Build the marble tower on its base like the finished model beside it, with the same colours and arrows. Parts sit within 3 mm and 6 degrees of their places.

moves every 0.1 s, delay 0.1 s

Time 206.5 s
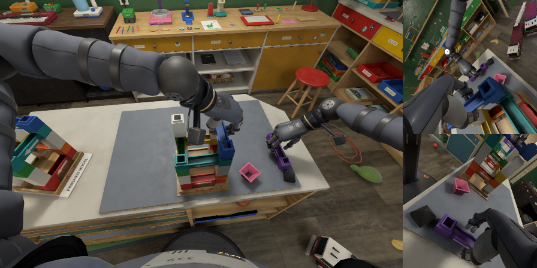C553 R579645340500600500401500490039t515519624i524573625m506574625r490540566l479539560e626566277 L515594321497598519401500485022t515475624i523438626m506437625r490458556l478458551e413533313 E504553

R500505500t500504500i500495500m500496500 L499507500
Rt500504500i500495500m500496500 L499506500
Rt500504500i500495500m500496500 L500503500
Rt500504500i500495500m500496500
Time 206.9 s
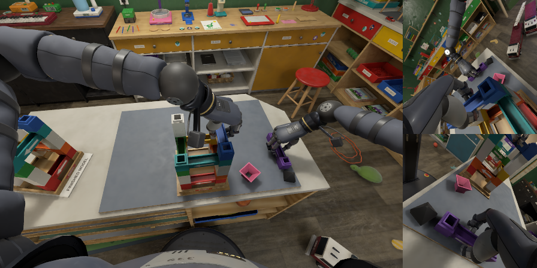C553 R579647340500600501401500490029t515524624i524567625m506568625r490540566l479539560e625568277 L515596322497598519401500485022t515475624i523438626m506437625r490458556l478458551e414534314 E504553

Rt500504500i500499500m500496500
Rt500499500m500496500
Rt500504499i499497499m500499500
Rt501514497i499492498m500495498r500501498l500500498
Rt502523493i498488497m500492496r500500497
Rt503525492i498487496m500490496l501500497
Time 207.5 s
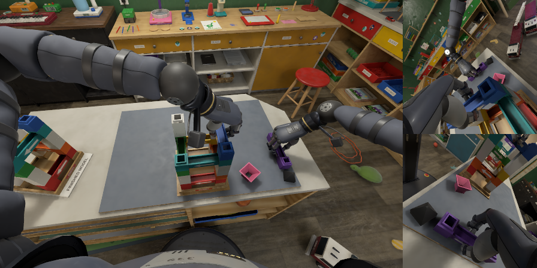C553 R579647340500600501401500490024t515526624i524565625m506565625r490540565l479539559e625568277 L515596322497598519401500485022t515475624i523438626m506437625r490458556l478458551e414534314 E504553

Rt503525492i498487496m500489496r500500497
Rm499489496r500500497l501501497
Rr500500497
Rr500500497l500500498
R500493500r500500497l500500498 Lt502485496i499507498m500506498
